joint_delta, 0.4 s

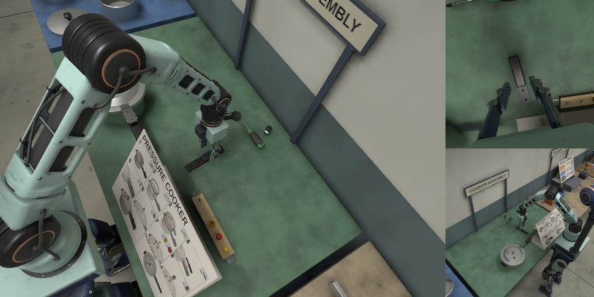R joints -20 42 -6 101 7 38 4, 517 127 923, -1 -1 -100, 10 -100 0, 50. Torso joints 443. Base. Camera 246 -271 1767, 32 39 -86, 86 -49 10

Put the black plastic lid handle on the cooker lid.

R505541507492503466496500 B500500500
